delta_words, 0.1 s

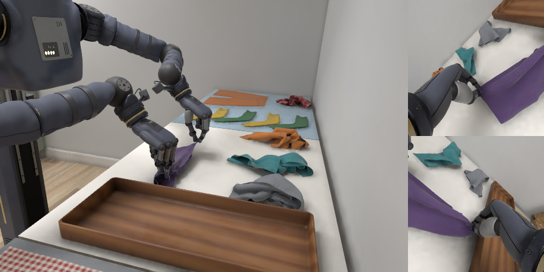R -90 344 690, 3 100 -1, 96 -3 -28, 0, tips 15 40 125, 17 53 126, 7 45 63, -10 43 56, -22 42 51. L -8 335 898, 3 100 -2, -91 4 41, 0, tips 16 -40 123, 17 -54 124, 7 -45 63, -10 -43 56, -22 -42 51. Base. Camera 401, 1 34 94, 100 -4 0

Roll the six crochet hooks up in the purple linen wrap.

R right 5 down 4 near 1 open 1t502521492i504480491m500500500r500500500l501499501 L right 7 down 6 near 3 tipaway 0t501487495i502512495m500500501r500500500l500500500 B500500500
